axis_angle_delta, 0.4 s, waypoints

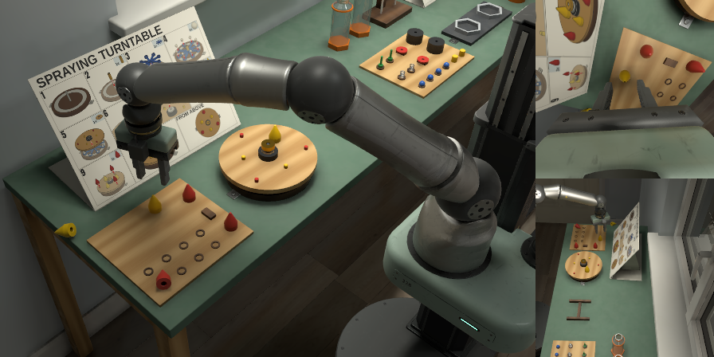R 362 -514 99, 0 0 -100, -39 92 0, 44. Camera 882 282 978, -53 -49 -69, -68 73 1

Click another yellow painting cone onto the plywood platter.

position: 1.0 0.4 -4.9
